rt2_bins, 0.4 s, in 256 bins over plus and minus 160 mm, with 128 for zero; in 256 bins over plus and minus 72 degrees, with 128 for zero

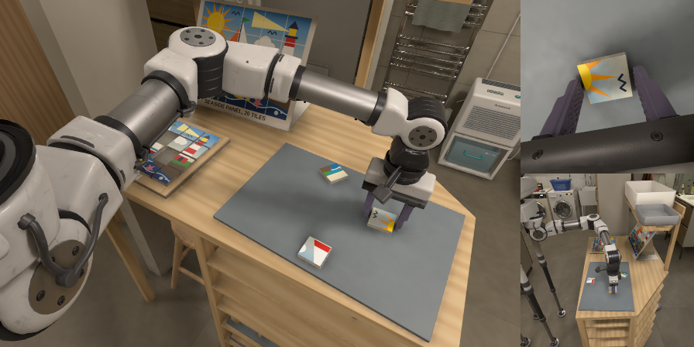R 697 -277 28, -1 0 -100, -3 100 0, 54. Base. Camera 222 -266 539, 62 36 -69, 50 -87 -1

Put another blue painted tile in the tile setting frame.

0 128 128 131 128 128 128 156 128 128 128
